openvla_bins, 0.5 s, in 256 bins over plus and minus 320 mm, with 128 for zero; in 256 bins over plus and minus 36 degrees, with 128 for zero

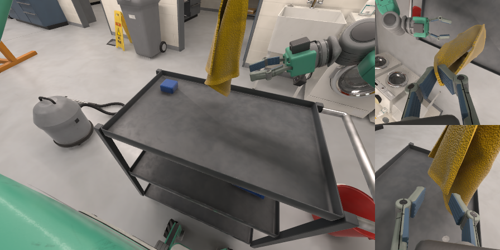R 194 -156 441, -88 13 45, 22 -73 65, 41. L 109 -361 291, 48 63 61, -87 39 29, 3. Base. Head 23 47. Camera 1242, 0 -67 -74

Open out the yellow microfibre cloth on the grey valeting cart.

128 128 128 127 122 126 90 128 128 128 129 142 142 0 128 128 128 128 128
